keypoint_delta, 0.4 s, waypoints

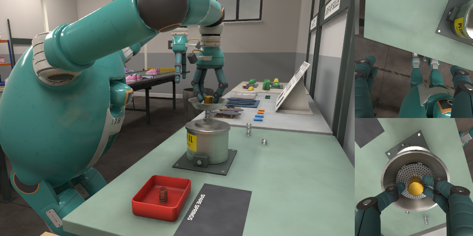R 94 135 798, 0 100 0, -68 0 73, 29, tips 0 -24 146, 12 23 147, -12 23 147. L 7 94 1020, -1 100 1, -10 0 -99, 126, tips 0 75 146, 12 -74 146, -12 -74 146. Base. Camera 333, 0 24 97, 100 1 0

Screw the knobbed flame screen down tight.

R500501502512500542490500458t500501500i500500500m500500500 L499501501503498497503500497t500500500i500500500m500501500 B500500500
